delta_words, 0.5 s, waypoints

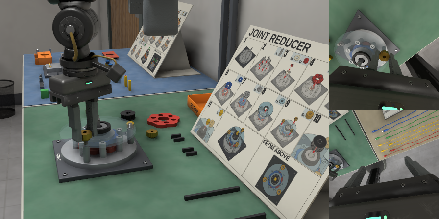R -12 28 307, 0 100 0, 16 0 -99, 110. L -157 311 725, 0 100 0, -67 0 -74, 27. Base. Camera 398, 0 34 94, 100 -1 0

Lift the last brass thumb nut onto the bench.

R away 1 L left 1 up 12 near 1 ccw 1 close 27 B500500500
